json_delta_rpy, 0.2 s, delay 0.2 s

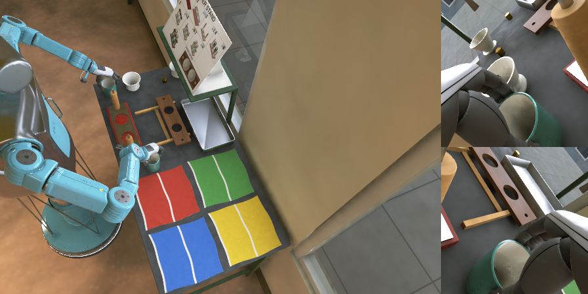R 445 -115 77, 0 0 -100, 91 42 0, 61, tips 16 9 124, 21 85 126, 4 86 125. L 368 368 76, 0 0 -100, -100 0 0, 62, tips 16 -9 125, 21 -86 126, 4 -86 125. Base. Camera 312 -867 1500, 28 42 -86, 92 -39 10

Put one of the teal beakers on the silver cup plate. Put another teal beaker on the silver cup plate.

{"right": {"position": {"x": -0.1, "y": 0.2, "z": 4.1}, "grip": 0.49}, "left": {"position": {"x": -0.3, "y": 0.0, "z": 20.6}, "grip": 0.49}}
